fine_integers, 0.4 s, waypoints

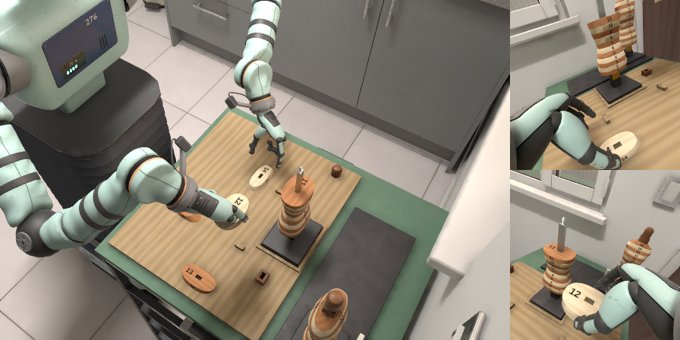R 573 -113 227, -1 45 -89, 100 -1 -1, 30, tips 12 10 105, 12 68 105, 6 37 53. L 504 121 84, 0 -45 -89, -100 2 -1, 44, tips 13 0 105, 12 -78 105, 6 -37 62. Base. Camera 856 -448 983, -32 48 -82, 83 55 -1
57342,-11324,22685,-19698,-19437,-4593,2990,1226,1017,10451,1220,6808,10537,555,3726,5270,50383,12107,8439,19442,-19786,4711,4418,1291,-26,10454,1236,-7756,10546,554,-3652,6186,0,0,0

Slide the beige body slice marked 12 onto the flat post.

65731,-5419,32102,-19594,-19609,-4677,1504,1299,2804,10159,1397,5049,10257,557,3729,5261,48779,12872,6682,19276,-19820,4563,4443,1288,-17,10458,1240,-7774,10545,556,-3653,6196,-2,-7,1
